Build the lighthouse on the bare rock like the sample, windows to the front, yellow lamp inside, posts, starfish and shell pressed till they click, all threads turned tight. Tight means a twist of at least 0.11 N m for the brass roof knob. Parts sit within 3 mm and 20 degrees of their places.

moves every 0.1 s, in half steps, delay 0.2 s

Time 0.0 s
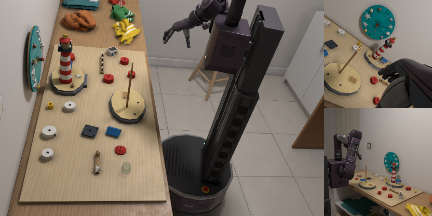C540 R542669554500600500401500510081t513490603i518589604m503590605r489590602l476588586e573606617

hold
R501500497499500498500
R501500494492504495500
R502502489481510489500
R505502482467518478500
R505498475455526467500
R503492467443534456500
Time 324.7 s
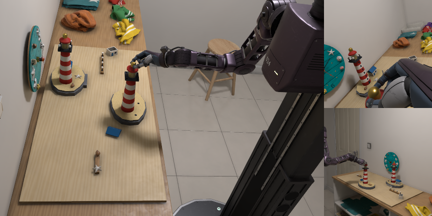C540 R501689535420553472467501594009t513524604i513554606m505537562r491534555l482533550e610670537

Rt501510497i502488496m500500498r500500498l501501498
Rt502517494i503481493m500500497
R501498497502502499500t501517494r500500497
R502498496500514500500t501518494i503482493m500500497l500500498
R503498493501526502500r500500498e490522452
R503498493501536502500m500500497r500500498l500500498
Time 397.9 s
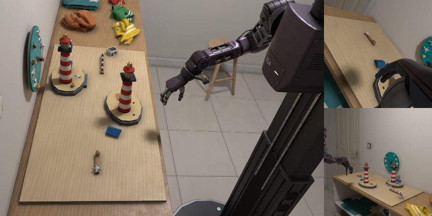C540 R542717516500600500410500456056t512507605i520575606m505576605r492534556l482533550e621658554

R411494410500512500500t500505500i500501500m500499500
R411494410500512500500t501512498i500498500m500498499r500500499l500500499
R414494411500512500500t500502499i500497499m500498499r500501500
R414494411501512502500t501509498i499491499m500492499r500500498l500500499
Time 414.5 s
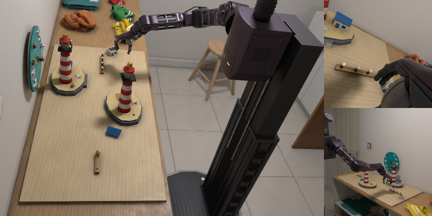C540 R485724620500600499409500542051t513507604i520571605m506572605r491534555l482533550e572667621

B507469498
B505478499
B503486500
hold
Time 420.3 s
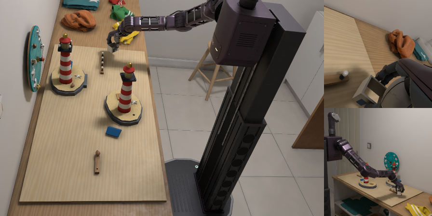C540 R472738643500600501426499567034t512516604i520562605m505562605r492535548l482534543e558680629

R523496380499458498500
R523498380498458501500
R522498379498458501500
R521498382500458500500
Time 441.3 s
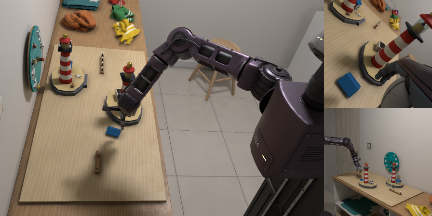C540 R496729491501600500506500600060t512503605i520576605m505576605r492534556l482533550e537638489

R499548527501522502500
R500528514501514502500
R502512506
hold
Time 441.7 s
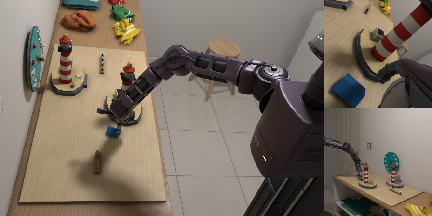C540 R496740497501600500522500598060t512503605i520576605m505576605r492534556l482533550e537647486

hold
hold
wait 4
R496504500
R489510502
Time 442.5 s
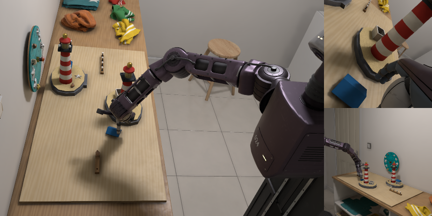C540 R496741498500600500523500597060t512503605i520576605m505576605r492534556l482533550e537649485

R477522505
R468530506
R473536506
R482536502t500501500
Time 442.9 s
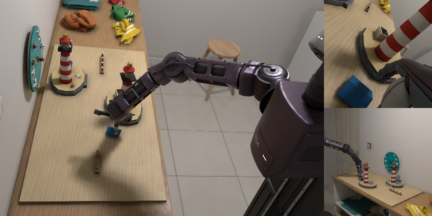C540 R491745499500600500523500597060t512503605i520576605m505576605r492534556l482533550e535655480

R493528500t501505500i500498500m500497500r500500499l500500499
R500520500t500503500i500497500r501500500l500500499
R502510499t500504500r500500499
Rt499500500i501500500m500499500r500500501l500500501
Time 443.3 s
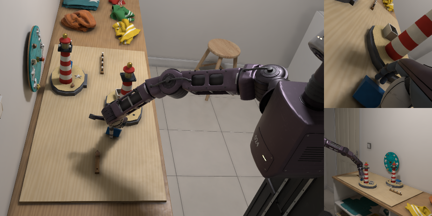C540 R489751500500600500523500597055t513506605i520574605m505574605r492534555l482533550e536663472

Rt500499500i500499500
Rt500504500i500495500m500495500
hold
Ri500495500m500495500
Rt500504500i500495500m500495500
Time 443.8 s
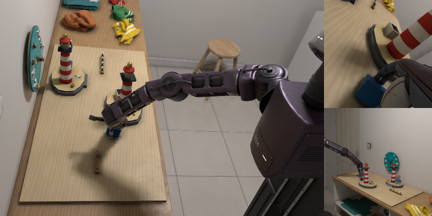C540 R489752500500600500523500597050t512508605i520570605m505570605r492534556l482533550e536664471

Rt500504500i500495500m500495500r500500499
Rt500499500i500498500m500498500
Rt500505500l500500499
Rt501507499m500499499r500500498l501500498
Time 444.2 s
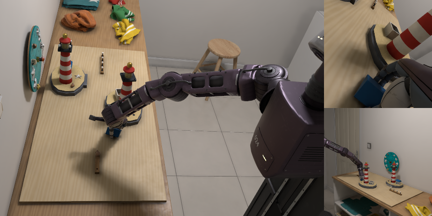C540 R489752500500600500523500597043t512510605i520566605m505566605r492534556l482533550e536664472

Rt501508499i500498499m500498499r500500497
Ri500496499m500497499l501500498
Rm500496500r500500498l500500498
Rt500506500r500500498l500500498
hold
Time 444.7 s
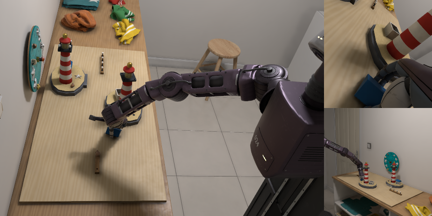C540 R489752500500600500523500597043t513511604i520566605m505566605r492534553l483533548e536664472

hold
R502486499
R504474500500498500500i499497500m500497499r500501499l500501499
R510456501500494500500
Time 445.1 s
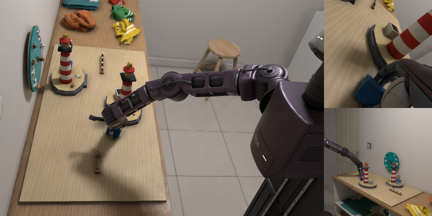C540 R489751500500600500523500597043t513511605i520566605m505566605r492533551l482533546e536663472

R523446502500486500500
R538452504500476500500e528436584
R551470505500466500500e542454583
R555484505497462499500e548468574
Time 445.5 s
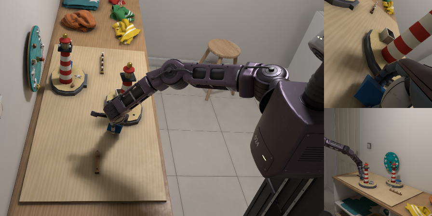C540 R490744500500600501519499598043t513511605i520566605m505566605r492534550l482534546e536655480

R560490504499460498500e550474566
R559492502499460498500e557484563
R557492504500460500500e562490560
R556492506500462500500e564492554
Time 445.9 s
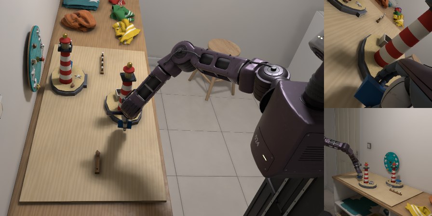C540 R501740501500600500495500600042t513511605i520566605m505566605r492534550l482534545e544647495

R556492506500460500500
R558494505500460500500
R558494505498460501500e569488544
R558494505500462500500e568490539
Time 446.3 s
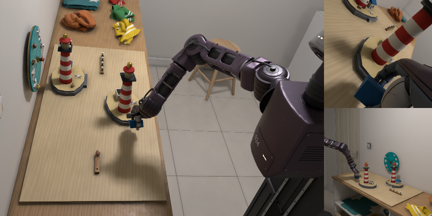C540 R513739503500600501464500593042t513511605i520566605m505566605r492534550l482534545e559644508

R556492506500462500500e572486537
R555492505500462500500e567486530
R553492504499462498500
R542494502499470498500
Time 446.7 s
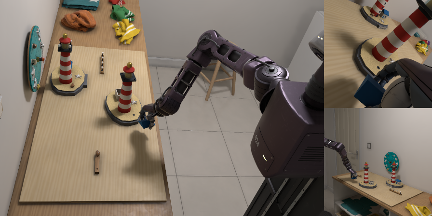C540 R524737504500600500441500581042t513511605i520566605m505566605r492534550l482534545e572642515

R527496501500480500500
R514498500
hold
hold
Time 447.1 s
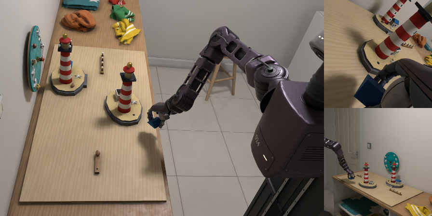C540 R531736505500600500428500569042t513511605i520566605m505566605r492534550l482534545e579640517

hold
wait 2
R497500499
hold
hold
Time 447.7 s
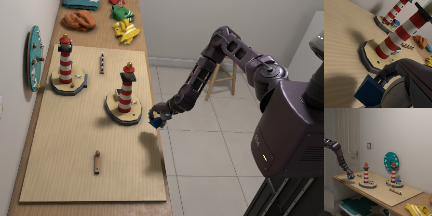C540 R532736505500600500427500568042t513511605i520566605m505566605r492534550l482534545e579640518

hold
hold
B500495500
B500485500
Rt499507499i500497500r499501499 B500474500
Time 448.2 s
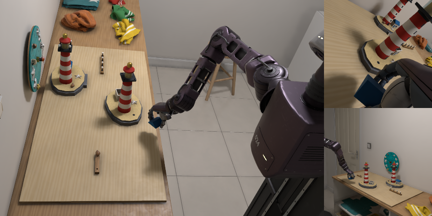C540 R531736506500600501427500569042t513511605i520566605m505566605r492534550l482534545e579640518

B499465500
B499458500
B499452501
B500448501
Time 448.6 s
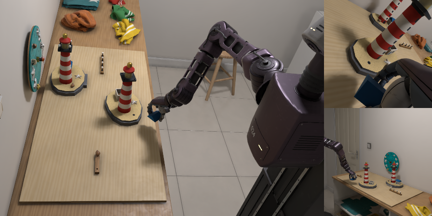C540 R530737520500600500427500569042t512511604i520566605m505566605r491535550l482534545e578640532

B499447500
B499448500
B499450500
B500455500
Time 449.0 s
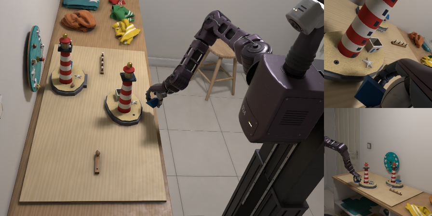C540 R527737543500600500427500568042t512511604i520566605m505566605r491535550l482534545e575640555

B500462500
B500470501
Rt501506500 B500480501
B500490500
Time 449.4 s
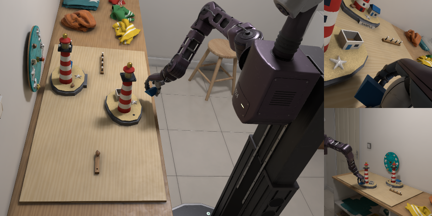C540 R526737558500600500427500568042t512511604i520566605m505566605r491535550l482534545e574640569

hold
hold
hold
hold
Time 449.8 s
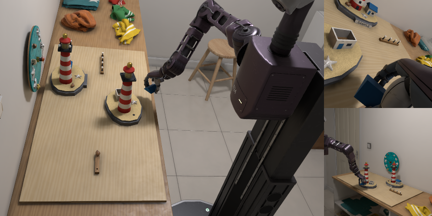C540 R525736561500600500427500568043t512511605i520566605m505566605r491535550l482534545e573640574

hold
hold
hold
hold
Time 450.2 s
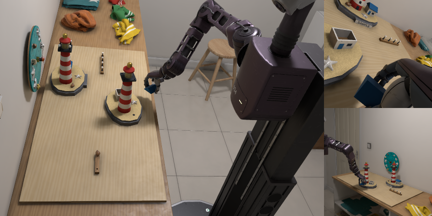C540 R525737562500600500427500568043t512511605i520566605m505566605r491535550l482534545e573640574

R493494497500494500500
R486490497500486500500
R473482496500476500500
R463476495500468500500t502507500
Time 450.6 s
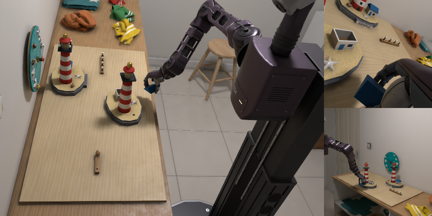C540 R525736562500600500425500567043t512511605i520566605m505566605r491535550l482534545e573640574

R456474495500462500500
R453476494500460500500
R453480494500460500500
R453486494500460500500
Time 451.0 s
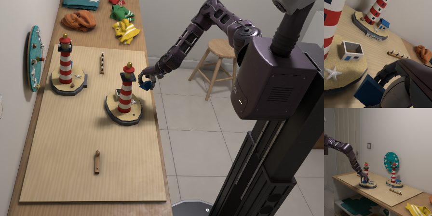C540 R516731561500600500411500545042t513511605i520566605m505566605r491535550l482534545e575638575

R451490494498460501500
R448494493498460501500t499506499
R448500493500460500500
R450504492500460500500
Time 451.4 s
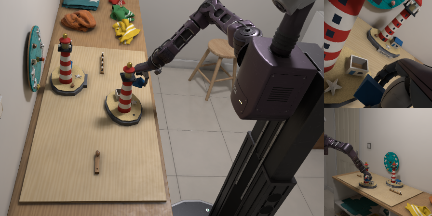C540 R508730560500600500403500523042t513511605i520566605m505566605r491535550l482534545e574637575

R451506494500460500500
R451508494500460500500
R451512494501460502500
R452512495501462502500
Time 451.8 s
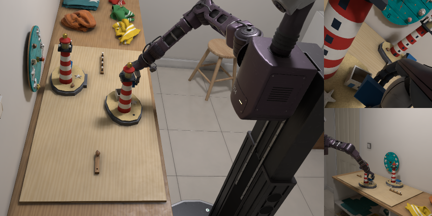C540 R497731559501600499400501492043t512511604i520566605m505566605r491535550l482534545e564638571

R460508497501470502500
R473502499501480502500e461506477
R492504498500490500500e493510493
Re499508498
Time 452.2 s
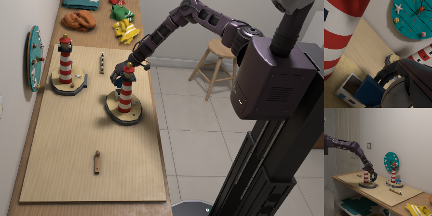C540 R488733559500600500404500471043t512511604i520566605m505566605r491535550l482534545e551637564

R503500498
hold
hold
hold
